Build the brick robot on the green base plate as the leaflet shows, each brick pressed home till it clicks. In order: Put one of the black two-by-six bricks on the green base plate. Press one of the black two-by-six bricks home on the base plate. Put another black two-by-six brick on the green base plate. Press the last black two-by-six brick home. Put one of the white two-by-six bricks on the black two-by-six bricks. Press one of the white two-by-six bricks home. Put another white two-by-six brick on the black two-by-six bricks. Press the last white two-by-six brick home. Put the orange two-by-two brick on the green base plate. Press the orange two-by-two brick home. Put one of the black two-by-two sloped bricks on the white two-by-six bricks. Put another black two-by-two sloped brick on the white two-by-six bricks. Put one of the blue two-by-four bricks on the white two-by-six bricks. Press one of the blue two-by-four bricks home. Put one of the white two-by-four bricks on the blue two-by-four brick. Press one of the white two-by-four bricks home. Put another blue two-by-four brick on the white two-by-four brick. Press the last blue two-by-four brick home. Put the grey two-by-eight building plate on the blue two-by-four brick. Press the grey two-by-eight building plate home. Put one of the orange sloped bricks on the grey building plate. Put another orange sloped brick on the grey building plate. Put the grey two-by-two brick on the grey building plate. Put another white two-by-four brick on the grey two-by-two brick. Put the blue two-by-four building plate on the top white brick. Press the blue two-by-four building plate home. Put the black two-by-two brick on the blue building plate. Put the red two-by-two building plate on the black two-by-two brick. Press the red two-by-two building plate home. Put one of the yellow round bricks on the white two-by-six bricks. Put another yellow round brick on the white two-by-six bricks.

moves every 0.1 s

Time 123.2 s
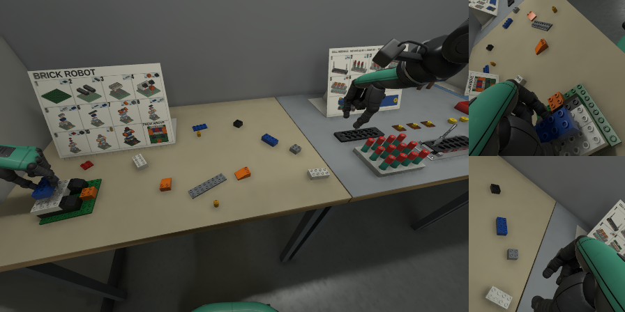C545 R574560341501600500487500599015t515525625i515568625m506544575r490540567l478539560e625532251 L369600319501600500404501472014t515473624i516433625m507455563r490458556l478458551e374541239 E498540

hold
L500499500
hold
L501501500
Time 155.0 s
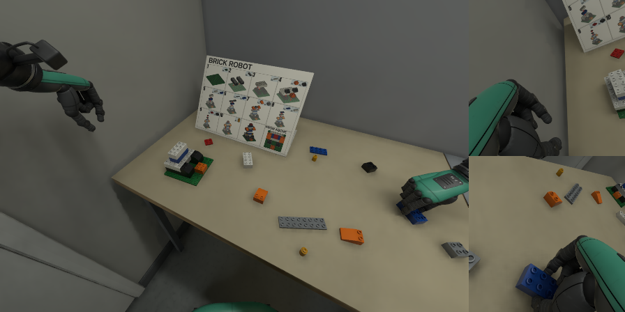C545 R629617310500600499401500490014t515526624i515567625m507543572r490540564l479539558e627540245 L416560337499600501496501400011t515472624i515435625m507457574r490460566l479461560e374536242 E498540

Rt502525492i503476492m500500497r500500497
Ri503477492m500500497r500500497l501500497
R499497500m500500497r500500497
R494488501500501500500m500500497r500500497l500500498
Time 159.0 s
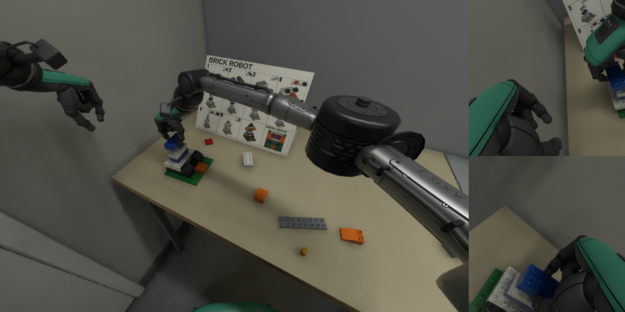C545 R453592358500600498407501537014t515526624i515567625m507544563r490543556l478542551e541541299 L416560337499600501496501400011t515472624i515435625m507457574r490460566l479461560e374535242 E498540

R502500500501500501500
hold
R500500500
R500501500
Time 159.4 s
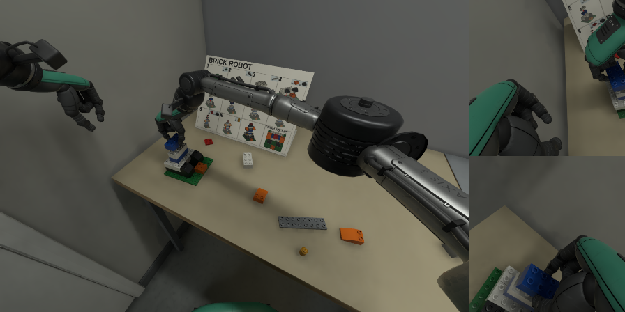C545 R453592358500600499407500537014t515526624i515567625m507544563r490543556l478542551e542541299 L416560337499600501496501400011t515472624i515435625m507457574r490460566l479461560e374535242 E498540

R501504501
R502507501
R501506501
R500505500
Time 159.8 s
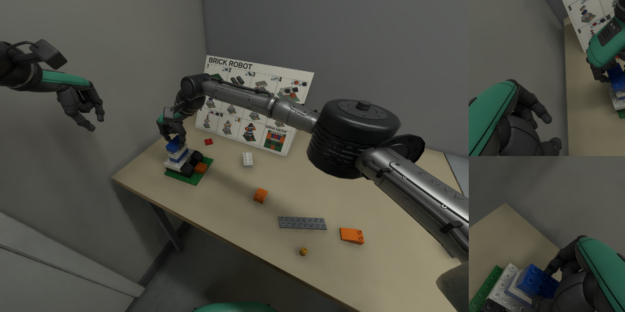C545 R454594358500600499407500537014t515526624i515567625m507544563r490543556l478542551e542542299 L416560337499600501496501400011t515472624i515435625m507457574r490460566l479461560e374535242 E498540

R499504500
R500503500
hold
hold
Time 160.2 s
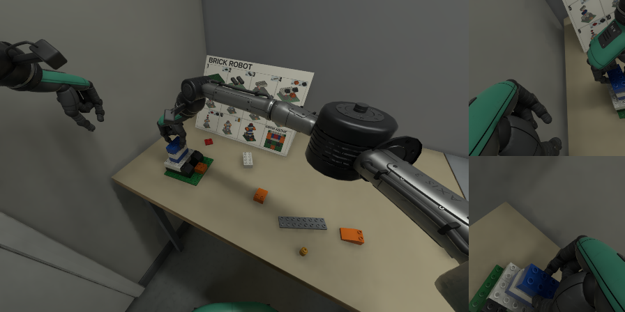C545 R454595358500600499407500537014t515526624i515567625m507544563r490543556l478542551e542543299 L416560337499600501496501400011t515472624i515435625m507457574r490460566l479461560e374535242 E498540

hold
R500500499
R501499499
hold
hold
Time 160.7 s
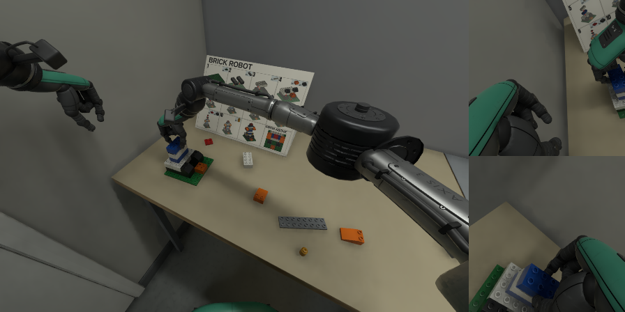C545 R454595358500600499407500537014t515526624i515567625m507544563r490543556l478542551e542543299 L416560337499600501496501400011t515472624i515435625m507457574r490460566l479461560e374535242 E498540

R500500499
R500501500
R500503500
R500505500
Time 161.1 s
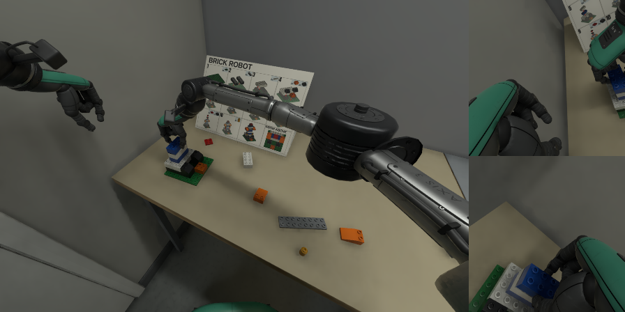C545 R454596358499600499407500537014t515526624i515567625m507544563r490543556l478542551e542543299 L416560337499600501496501400011t515472624i515435625m507457574r490460566l479461560e374536242 E498540

R500507500t501524492
R500509500
R500500500
hold
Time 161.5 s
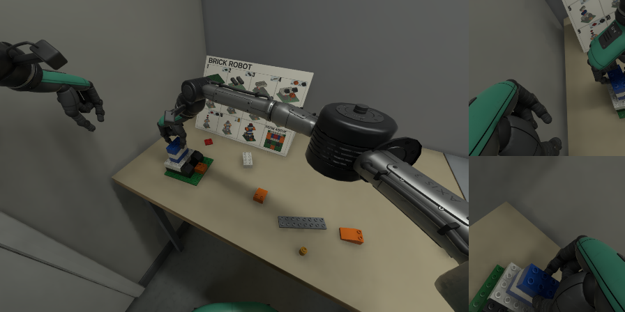C545 R454596358500600499407500537014t515526624i515567625m507544563r490543556l478542551e542543299 L416560337499600501496501400011t515472624i515435625m507457574r490460566l479461560e374535242 E498540

hold
hold
hold
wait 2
Rt500513497i502487497
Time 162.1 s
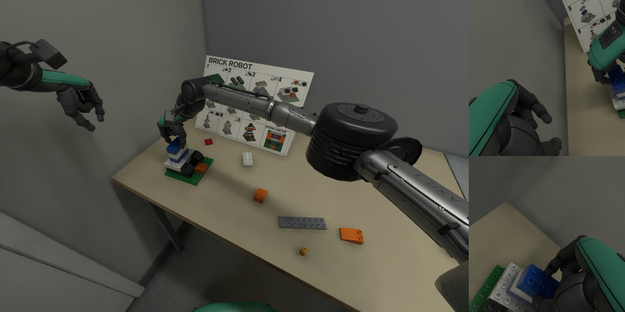C545 R454596358500600499407500537015t515525624i515567625m507544563r490543556l478542551e542543299 L416560337499600501496501400011t515472624i515435625m507457574r490460566l479461560e374535242 E498540

Rt500501500i500499500
R500500500t500499500i500501500
Rt500499500i500502500
Rt500499500i500502500
Rt500498500i500502500
Ri500502500
hold
Rm500499505r500499502l500499501
R500499500m500499507r500498506l501498505
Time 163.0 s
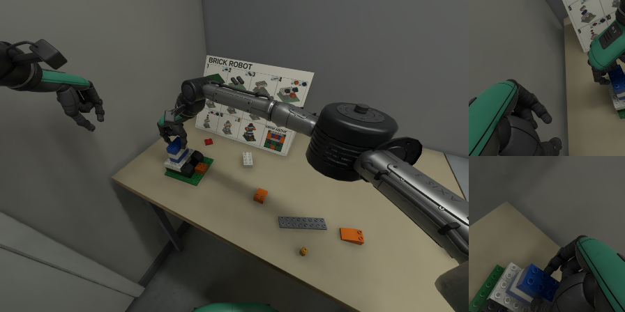C545 R454596358500600499407500537020t515522624i515571625m507544564r490543556l478542551e542543299 L416560337499600501496501400011t515472624i515435625m507457574r490460566l479461560e374535242 E498540

R500493500m499499507r500498504l500498504
R500482500m499500506r500497504l501499506
R501479500500504500500r500498504
R501488499499510500500l501500504
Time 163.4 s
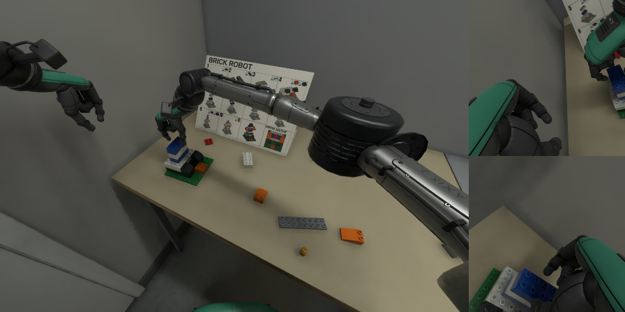C545 R454590358500600499408500539020t515522624i515572625m506543572r490539562l479539557e543540300 L416560337499600501496501400011t515472624i515435625m507457574r490460566l479461560e374535242 E498540

R500496499500516500500m500501502l500500502
R501500500500520500500r500501502
R501499500500522500500e503487502
R500500499500524499500
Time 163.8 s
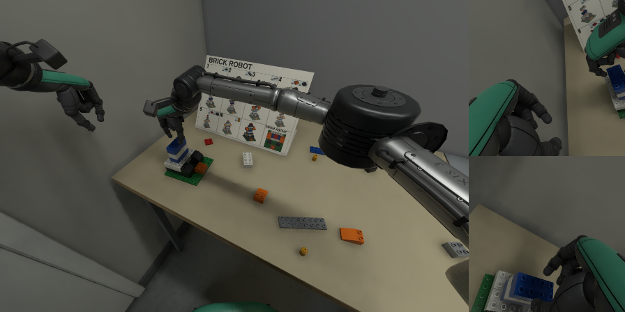C545 R454589358499600499423500563021t515522624i515572625m506544574r490540565l478539559e546536300 L416560337499600501496501400011t515472624i515435625m507457574r490460566l479461560e374535242 E498540

R500499500500524499500
R500499500500523500500
R500500499500521500500
R500499500501519500500e491504499
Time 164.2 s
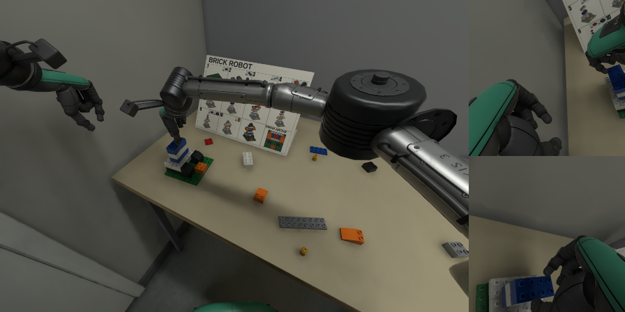C545 R454589358500600499449500586021t515522624i515572625m506544574r490540566l478539559e543532300 L416560337499600501496501400011t515472624i515435625m507457574r490460566l479461560e374535242 E498540

R500499500501515500500
hold
hold
hold
Rt500505500i500495500
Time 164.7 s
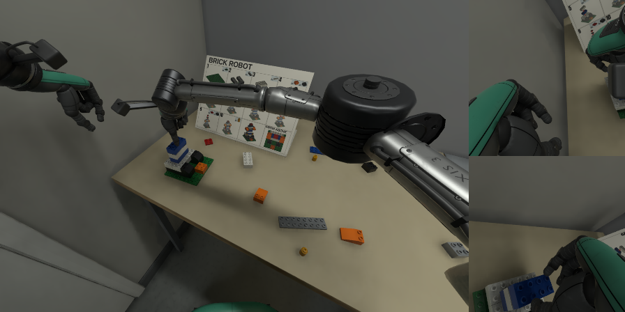C545 R454589358500600500461500592021t515522624i515572625m506544574r490540566l478539559e541534300 L416560337499600501496501400011t515472624i515435625m507457574r490460566l479461560e374535242 E498540

Rt501511500i501489500
Rt500512500i501488500
Rt500502499i500497499
Rt501509497i501491497m500500498r500500499l501500499
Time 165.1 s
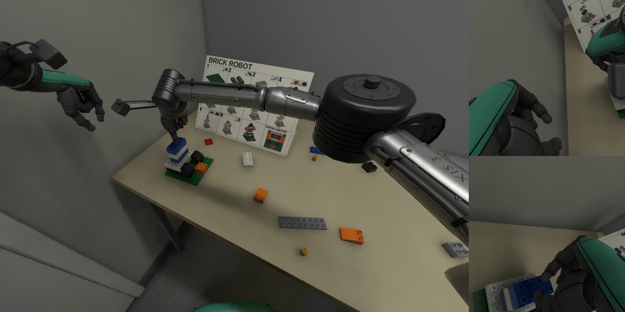C545 R454589358500600500461500592005t515532624i516561625m506544574r490540566l478539559e541534300 L416560337499600501496501400011t515472624i515435625m507457574r490460566l479461560e374535242 E498540

Rt500502500i500497500m500499500r500500501l501500500
Rt500501501i500499501
Rt500499502i500501502m500500501r500500501
Rt500504499i501495499
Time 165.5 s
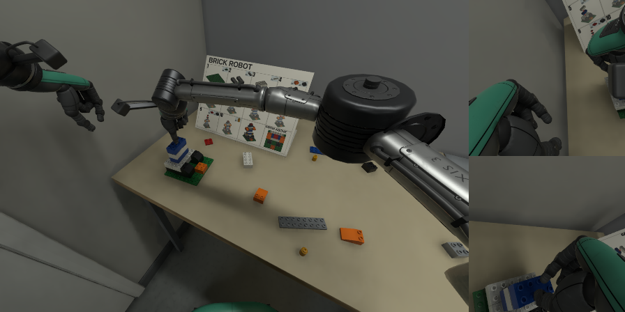C545 R454589358500600500460500592002t515534624i516559626m506543574r490540566l479539559e541534300 L416560337499600501496501400011t515472624i515435625m507457574r490460566l479461560e374535242 E498540

Rt501514496i502485495m500500497r500500497l500500498
R500501500t500501500i500501500m500500501r500501500l500500501
R500502499499500499500m500500501l500500501
R500503499i499506502r500500501e497506500
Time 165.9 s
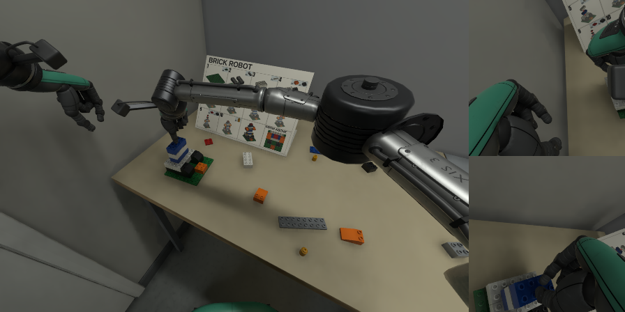C545 R454589358500600499461501592000t515537624i516557625m506543574r490541566l479539560e541534300 L416560337499600501496501400011t515472624i515435625m507457574r490460566l479461560e374535242 E498540

R499504499e498508500
R499505499t500499500e499509500
R500507499e499509500
R500509499e500509499
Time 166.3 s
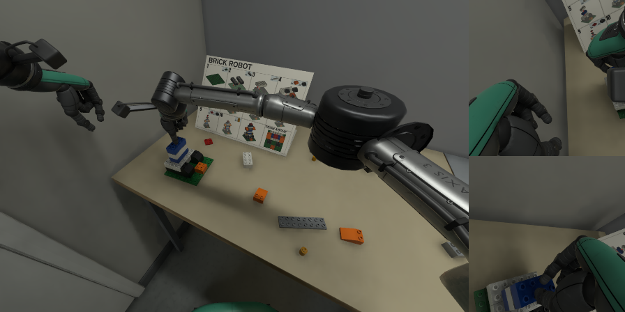C545 R454590358500600500461500592000t515536624i516557625m506544574r490540566l479539560e541537300 L416559337499600501496501400011t515472624i515435625m507457574r490460566l479461560e374536242 E498540

R500511499i500501500
R500513499
R500516500t500499501i500501500
R501517500i500501500
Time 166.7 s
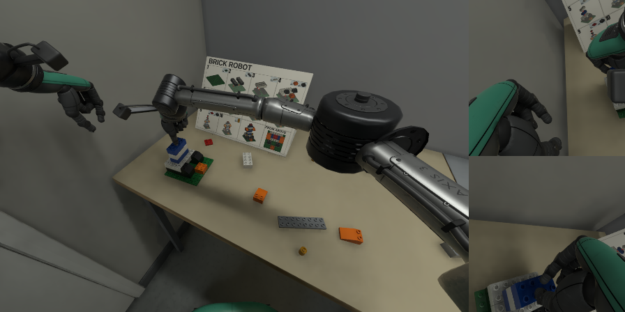C544 R454591359500600500461500592000t515536624i516557625m506544575r490540566l479539560e540539300 L416560338499600501496501400011t515472624i515435625m507457574r490460566l479461560e374536243 E498540

R501519500
R500520500t500498501
R499502503500500500500
R499502501499500499500i500501501
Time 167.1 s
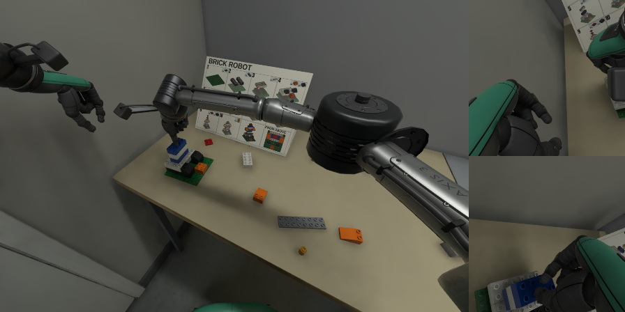C545 R454591359499600500461500592000t515536625i516559625m506544575r490540566l479539560e541539300 L416560338499600501496501400011t515472624i515435625m507457574r490460566l479461560e374536242 E498540

R499502501t500497501 L499501503
Rt500499500i500499500
hold
hold
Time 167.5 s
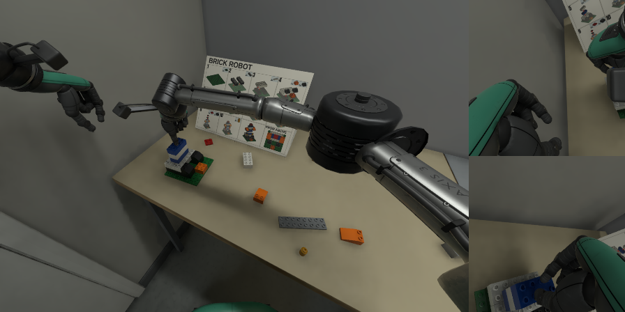C545 R454591359500600499461501592002t515535625i516560626m506544575r490540566l479539560e541539299 L416560338499600501496501400011t515472624i515435625m507457574r490460566l479461560e374536242 E498540

hold
Lt500501501i500497501
Ri500498499 Lt499511502i499487502
Ri500497499 Lt499525502i499475502
Rt500500499 Lt500532500i500470499
Lt501530497i501473496
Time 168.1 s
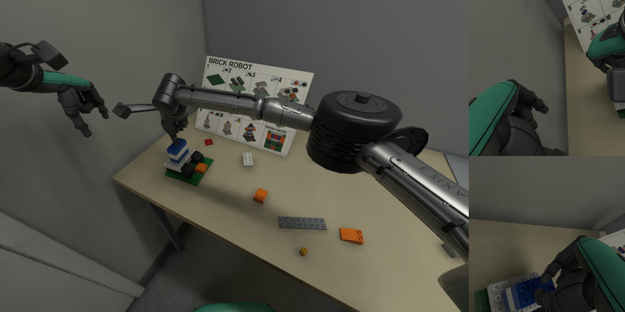C545 R454591359500600499461501592002t515535625i516560626m506544575r490540566l479539560e541539299 L416560338499600501496501400046t514494627i514411628m507456575r490460566l479461560e374536242 E498540

Ri500496499
hold
hold
Rt500501501
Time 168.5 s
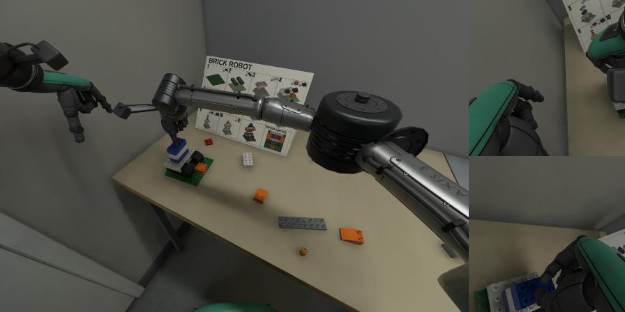C545 R454591359500600500461500592001t515535624i516559626m506544575r490540566l479539560e541539299 L416560338499600501496501400072t515512623i515395624m507456575r490460566l479461560e374536242 E498540

hold
Ri500496499
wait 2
Rt500499500i500501500
R501499499t500496500i499505501 L503500499t500492502i500508502
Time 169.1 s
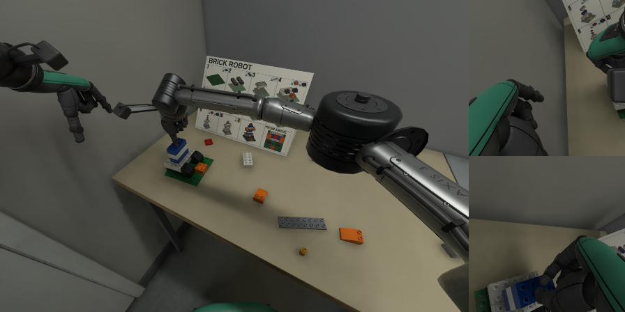C545 R454591358500600499461501592000t515537624i516555625m506544575r490540566l479539560e541539300 L416560338499600501496501400072t515512623i515395624m507456575r490460566l479461560e374536242 E498540

R505489499t500489500i499511501 L513499497t500487502i500514502
R512478499500501499500t500487500i499511501 L524498494t500485500i500516498
R526476497500502499500t500492500i499508500 L534503490t500489497i500511494
R539479494500503500500t500497500e540488504 L541509488t500491492i500510487
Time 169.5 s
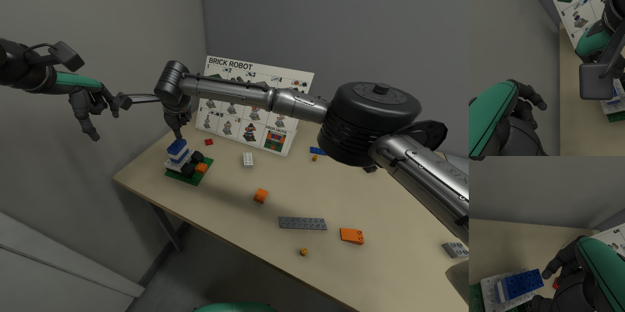C545 R460584357501600500462501592015t515525624i515567626m506544575r490540566l479539560e547536300 L425560335499600501496501400047t516496624i515413623m507456575r490460566l479461560e375536245 E498540

R548482494500503500500e549489501 L546514488t500489485i501511485
R551484494499503500500t500501500e549492498 L548516488t500490485i500504492
R552485494499504500500e549493494 L548517487499500500500t500496491i501503494
R552486494499504500500 L548518487t499500499i499499500
